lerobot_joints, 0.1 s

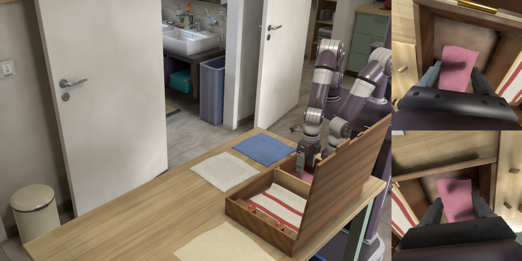R joints -21 35 23 87 -1 32 -67, 465 -32 68, 3 0 -100, -100 2 -3, 69. L joints -16 43 6 102 -1 27 -74, 468 78 65, 3 0 -100, 100 -1 3, 71. Torso joints 771. Base. Camera 1715 617 953, -61 -63 -47, -72 70 0
{"right_j1.pos": -21.5, "right_j2.pos": 35.3, "right_j3.pos": 23.3, "right_j4.pos": 87.4, "right_j5.pos": -1.0, "right_j6.pos": 32.3, "right_j7.pos": -66.8, "right_grip.pos": 73, "left_j1.pos": -15.6, "left_j2.pos": 43.2, "left_j3.pos": 5.6, "left_j4.pos": 102.0, "left_j5.pos": -1.3, "left_j6.pos": 27.2, "left_j7.pos": -74.0, "left_grip.pos": 75, "t1.pos": 771.0, "forward.pos": 0.0, "left.pos": 0.0, "turn_left.pos": 0.0}

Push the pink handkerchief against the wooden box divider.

{"right_j1.pos": -20.7, "right_j2.pos": 40.4, "right_j3.pos": 23.6, "right_j4.pos": 83.9, "right_j5.pos": 0.1, "right_j6.pos": 31.3, "right_j7.pos": -67.9, "right_grip.pos": 73, "left_j1.pos": -15.7, "left_j2.pos": 48.4, "left_j3.pos": 6.2, "left_j4.pos": 97.9, "left_j5.pos": -0.9, "left_j6.pos": 26.7, "left_j7.pos": -75.3, "left_grip.pos": 75, "t1.pos": 771.1, "forward.pos": 0.0, "left.pos": -0.1, "turn_left.pos": 0.0}
